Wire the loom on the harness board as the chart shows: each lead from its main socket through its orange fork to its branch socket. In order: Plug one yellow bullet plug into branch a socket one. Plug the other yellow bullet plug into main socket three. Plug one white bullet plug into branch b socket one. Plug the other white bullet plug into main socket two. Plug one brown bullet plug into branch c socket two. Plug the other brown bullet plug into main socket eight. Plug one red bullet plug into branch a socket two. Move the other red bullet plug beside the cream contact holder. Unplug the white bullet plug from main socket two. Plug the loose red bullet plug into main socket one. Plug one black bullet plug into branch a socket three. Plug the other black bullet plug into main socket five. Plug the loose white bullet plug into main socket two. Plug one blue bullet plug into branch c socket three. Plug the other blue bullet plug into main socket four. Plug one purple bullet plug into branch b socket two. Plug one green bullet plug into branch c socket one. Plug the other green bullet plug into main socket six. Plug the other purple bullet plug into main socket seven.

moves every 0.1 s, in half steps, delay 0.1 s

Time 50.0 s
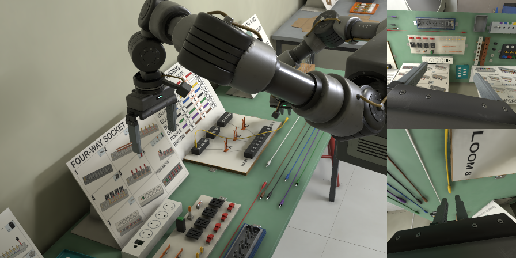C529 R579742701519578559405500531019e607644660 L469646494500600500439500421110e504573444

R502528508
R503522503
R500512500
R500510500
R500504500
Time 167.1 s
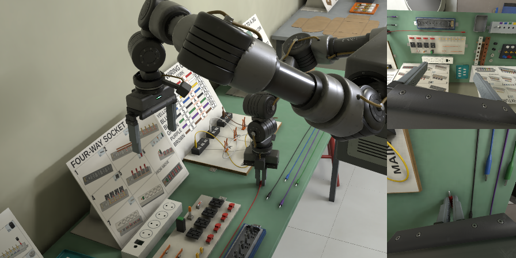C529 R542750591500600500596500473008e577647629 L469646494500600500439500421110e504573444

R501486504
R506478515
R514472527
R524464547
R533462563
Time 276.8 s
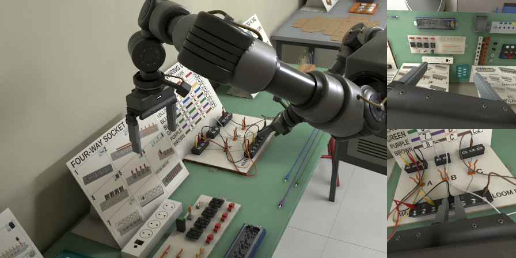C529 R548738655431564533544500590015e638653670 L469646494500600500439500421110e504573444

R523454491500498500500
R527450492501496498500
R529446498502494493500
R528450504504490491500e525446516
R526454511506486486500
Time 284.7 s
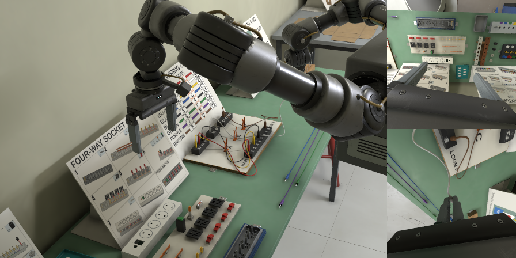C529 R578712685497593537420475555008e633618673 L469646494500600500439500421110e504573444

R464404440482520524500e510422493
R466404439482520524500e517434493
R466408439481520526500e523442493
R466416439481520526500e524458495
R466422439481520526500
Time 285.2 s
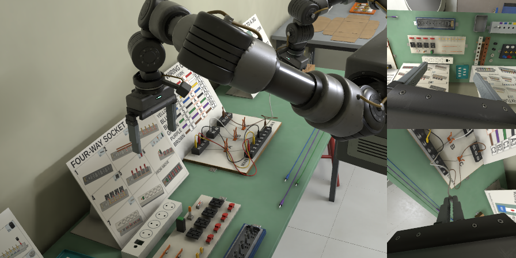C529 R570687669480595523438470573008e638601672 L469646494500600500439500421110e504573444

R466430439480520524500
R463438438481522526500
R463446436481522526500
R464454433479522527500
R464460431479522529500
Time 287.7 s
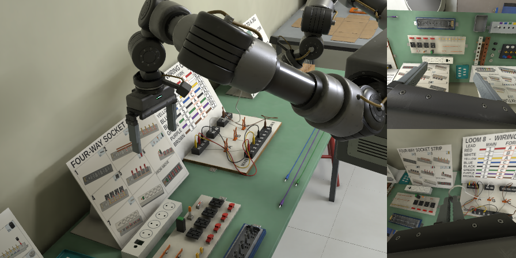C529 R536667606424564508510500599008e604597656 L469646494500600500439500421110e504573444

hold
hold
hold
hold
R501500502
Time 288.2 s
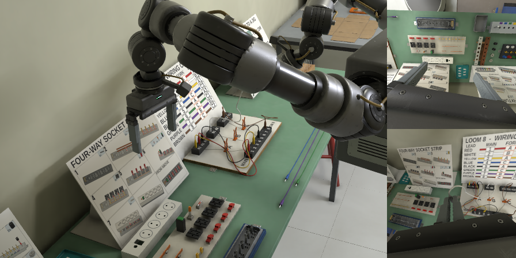C529 R536667606424564508510500599008e604597656 L469646494500600500439500421110e504573444

R505500509
R511502516
R517502524
R518502528
R518502526
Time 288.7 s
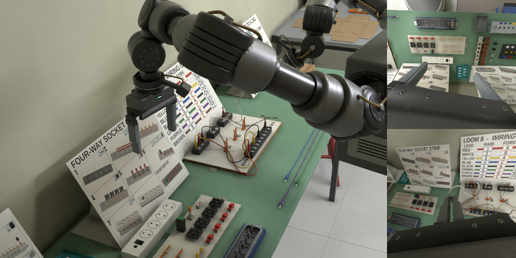C529 R539668611424564507510500600008e610600661 L469646494500600500439500421110e504573444

R514502521
R508502512
R503500503
hold
hold
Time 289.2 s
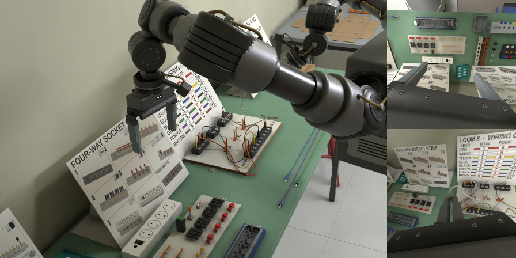C529 R541668614424564507510500600008e614602664 L469646494500600500439500421110e504573444

hold
R500500500
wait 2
R499506496
R496512495
R493522491
R493530490
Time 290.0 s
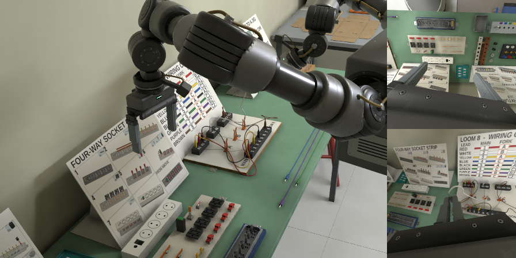C529 R541670613424564508510500599008e612604663 L469646494500600500439500421110e504573444

R492540488
R493546490e480540497
R495550489
R495550489
R495546491
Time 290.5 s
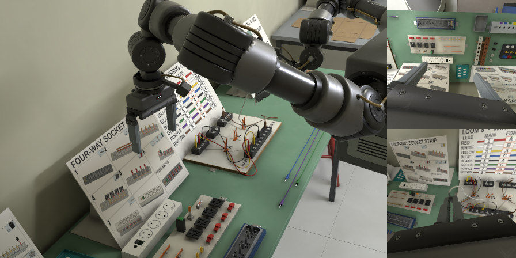C529 R539681610424564508510500599008e607615662 L469646494500600500439500421110e504573444

R496538493
R497526497
R499514498
R499506498
hold
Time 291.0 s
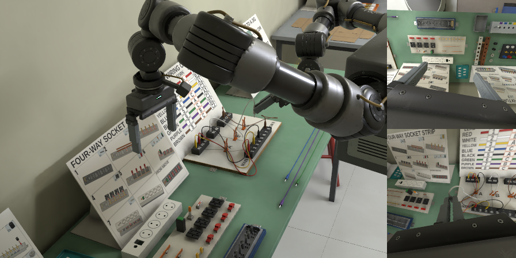C529 R538688609424564508510500599008e607623663 L469646494500600500439500421110e504573444

hold
hold
hold
R495508497500502500500
R490518493500504500500
R477532486500508500500
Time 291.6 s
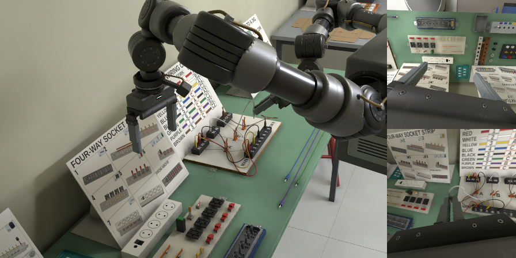C529 R537690608424564509511500599008e605624662 L469646494500600500439500421110e504573444

R467544480500512500500
R458560479500516500500
R458570483500520500500e433542440
R465570502500524500500e450546448
R479564523500526500500e471544463
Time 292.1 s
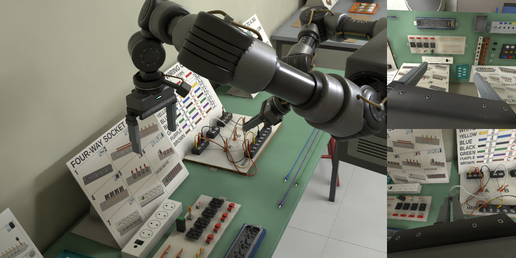C529 R527705604426564520526500597008e590634649 L469646494500600500439500421110e504572444

R502554549500526500500
R520542569500522500500
R534532588500516500500
R540528595500512500500e570484563
R541528592e573468560
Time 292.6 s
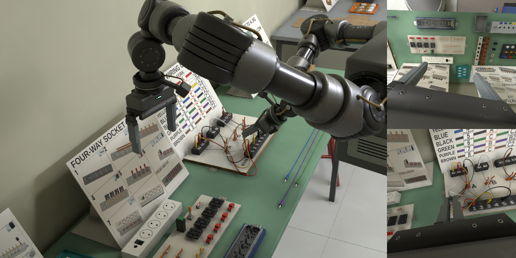C529 R532716622431564533543500590008e598638656 L469646494500600500439500421110e504573444

R537532579e573478552
R527540565e575512543
R518544547e563534530
R513544530e548548515
R506538515e533546505
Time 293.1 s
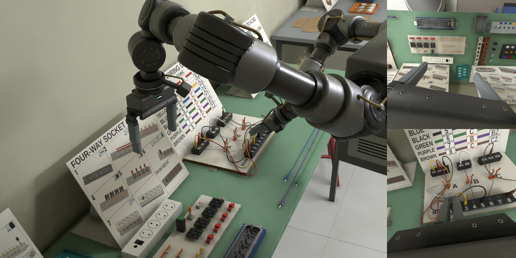C529 R538727638431565533544500590008e614642665 L469646494500600500439500421110e504573444

R502534506e518540499
R500528500501500502500e509532495
R499524498e507528496
R499520498e507524496
R500516500e510522497
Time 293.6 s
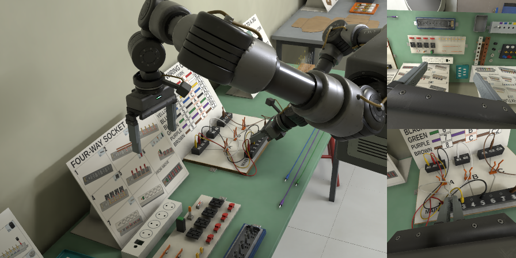C529 R538734638431564533543500590008e618650664 L469646494500600500439500421110e504573444

R500514500e510520497
R502512499e510516499
R502510499e510516499
R502508499e508512500
R502508499
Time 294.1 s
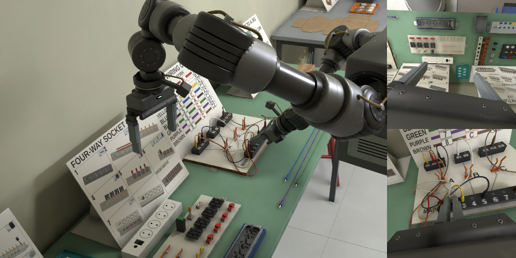C529 R538736638430563534544500590008e620654664 L469646494500600500439500421110e504573444

hold
hold
hold
R502510499
R502516499499500498500
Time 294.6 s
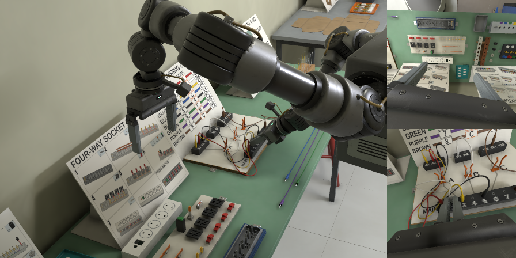C529 R538737638430564534544500590008e620655664 L469646494500600500439500421110e504573444

R502520501499500496500
R502524501
R504526501
R504524501
hold
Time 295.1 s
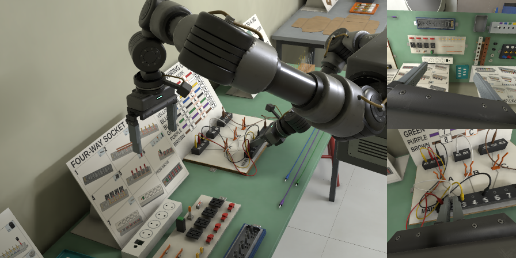C529 R538739638430563534544500590008e619656663 L469646494500600500439500421110e504573444

hold
hold
hold
R502510499
R502502499499498496510
R502500499499498498507
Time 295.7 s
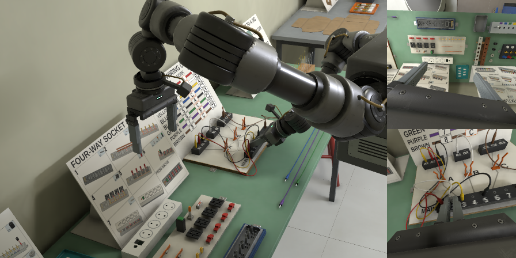C529 R538739638431564534544500590008e620656663 L469646494500600500439500421110e504573444

hold
hold
hold
R503496497
R507490496
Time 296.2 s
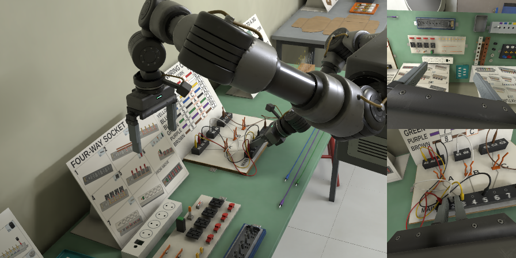C529 R538738638431564533543500590015e620656663 L469646494500600500439500421110e504573444

R513480494
R517468493
R525456493499500498500
R530450496501498496500
R537448504502494493500
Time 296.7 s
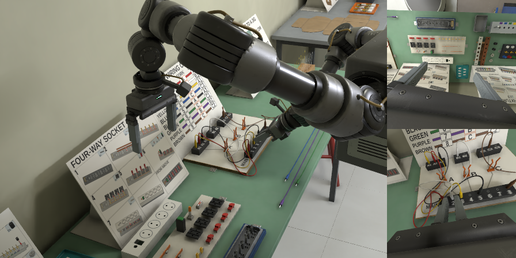C529 R544729637431565533543499590015e625651667 L469646494500600500439500421110e504573444

R539448512503490489500e536452525
R542456523504486484500e534440526
R545464535507482481500e536434523
R551480546508480477500
R553488554509476473500
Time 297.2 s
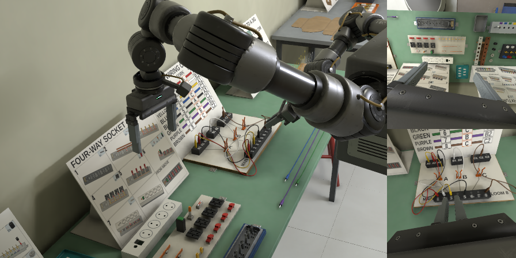C529 R555719643437572528530490595015e635637673 L469646494500600500439500421110e504572444

R554496559508476471500
R555498561508474471500
R555498561510474470500
R555496561510474470500
R554496559511474472500
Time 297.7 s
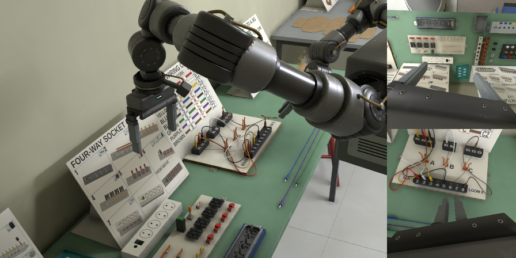C529 R569718659451585521503477597015e647626676 L469646494500600500439500421110e504572444

R555498561509476473500e538478504
R555502561508476471500e531486499
R553504562510474470500e519488501
R553504562511474472500e515484500
R553504562511474472500e515492500
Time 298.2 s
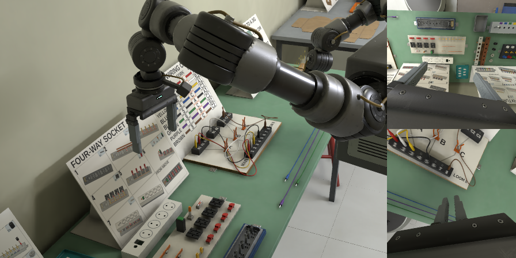C529 R583718675469593520474472592015e655621676 L469646494500600500439500421110e504573444

R555506561511476472500e515502500
R557510561510476470500
R556510563510474470500
R554508564511474472500
R556508563511474472500e498502501
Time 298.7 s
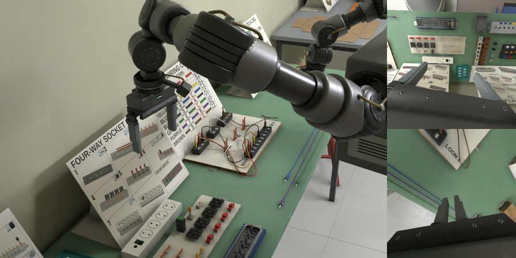C529 R597720691488597523447474581015e657621676 L469646494500600500439500421110e504573444

R556510563510476470500e496512501
R556512563508476471500e492510500
R556514563509474473500e486502502
R554516564511474472500e488508501
R552514566513474471500e494520502
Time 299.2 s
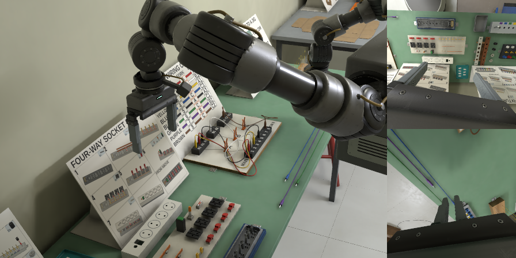C529 R611724707507595530425485564015e656623676 L469646494500600500439500421110e504572444

R551518560511476474500
R550522557509478474500
R540522547507482479500
R531522537506486484500
R522520527505488488500
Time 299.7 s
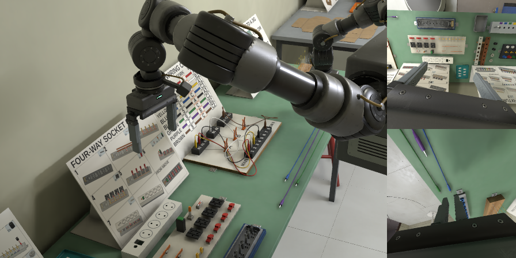C529 R623729720519590539413497549015e653627676 L469646494500600500439500421110e504573444

R516516520504492491500
R510512512503496495500
R503510503
R500506500
hold
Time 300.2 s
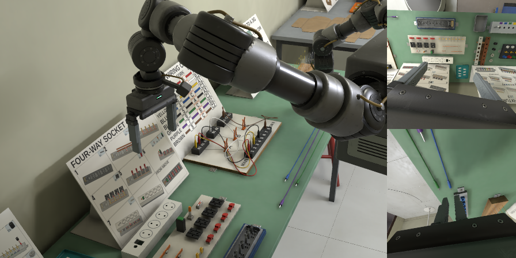C529 R625732723521588542411500545015e651630676 L469646494500600500439500421110e504573444

hold
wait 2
R500504500504500499500
R502508499507500496500
R502516501515498494500
R504522501520498490500
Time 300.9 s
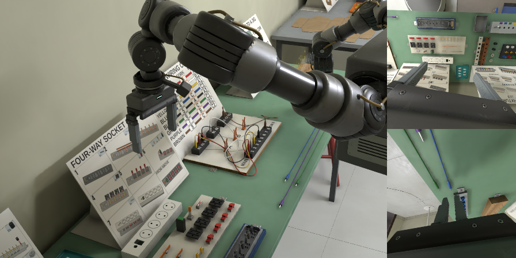C529 R625734724523585546411500545015e650631676 L469646494500600500439500421110e504572444

R505528503524498489500
R504532505525498487500
R506536507522500490500
R506536507516500491500
R506532507511500495500e491542490
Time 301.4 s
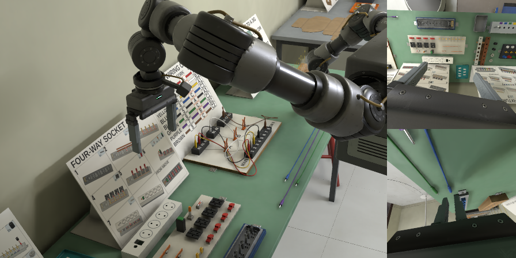C529 R626742725530573561410500544015e640641673 L469646494500600500439500421110e504572444

R504530505
R505524505
R501520504
R500512500
R498506501
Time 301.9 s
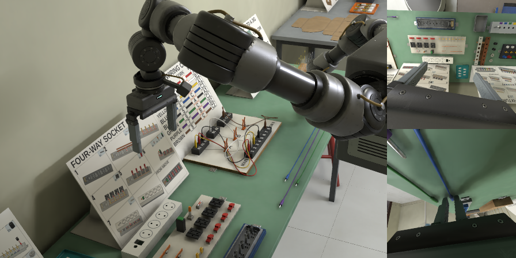C529 R627748726531571563410500544015e639647672 L469646494500600500439500421110e504572444

R498502501
hold
hold
R500502500500500500485
hold
hold
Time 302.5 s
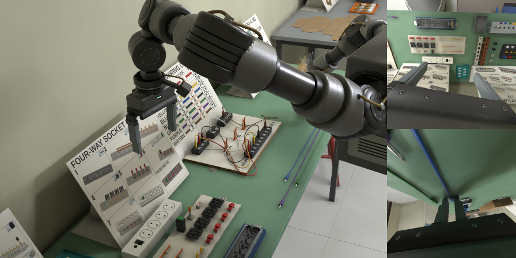C529 R627748726531571563410500544010e639647672 L469646494500600500439500421110e504572444

hold
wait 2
R500496500
R500488500
R494474500499502502500
R487462498498504507500
